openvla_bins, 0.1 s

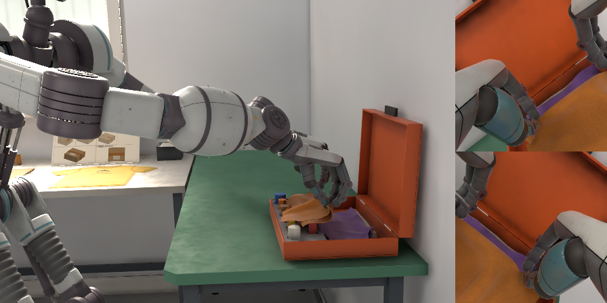R 251 119 1213, 25 95 21, 95 -28 14, 0, tips 22 49 152, 30 68 154, 6 67 153. L 249 88 1379, 25 96 14, -95 22 20, 0, tips 21 -51 151, 30 -68 154, 6 -65 153. Camera 461, -4 -98 -18

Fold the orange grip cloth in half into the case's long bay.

133 131 128 128 128 126 0 128 128 128 128 128 128 128 128 128 132 132 129 128 128 126 0 128 128 128 128 128 128 128 128 128
